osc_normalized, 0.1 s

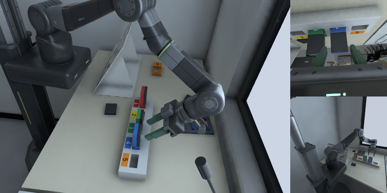R 548 -315 125, -73 -6 -68, 9 -100 0, 58. Base. Camera 593 -806 675, -11 76 -64, 98 19 5

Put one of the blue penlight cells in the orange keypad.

[0.019, 0.017, 0.026, -0.044, -0.039, -0.049, 0.63, 0.000, 0.000, 0.000]
